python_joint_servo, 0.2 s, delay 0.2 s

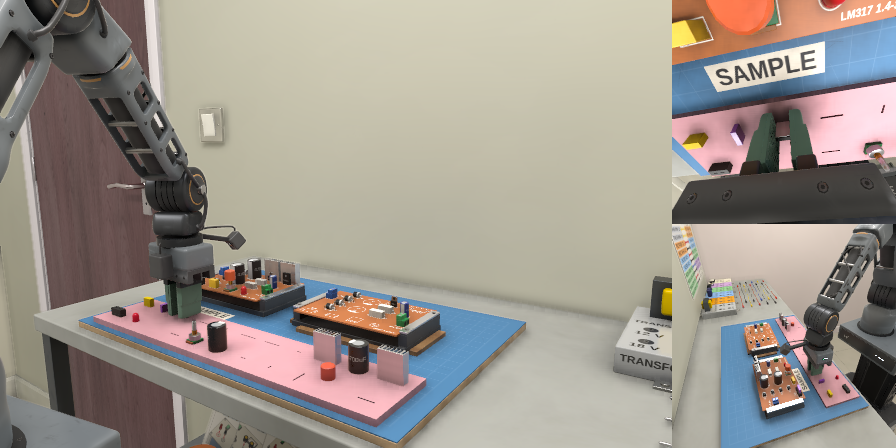R joints -11 27 112 0 40 22, 472 83 38, 0 0 -100, -18 -98 0, 15. Torso joints 493. Base. Camera -141 -496 306, 88 44 -17, 44 -90 -1
arm.servo_j([-0.199, 0.475, 1.962, -0.003, 0.706, 0.386])
arm.gripper.move(0.015)
torso.move(0.493)
base.move(0.000, 0.000, 0.000)

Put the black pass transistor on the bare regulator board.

arm.servo_j([-0.193, 0.411, 1.949, -0.003, 0.783, 0.379])
arm.gripper.move(0.000)
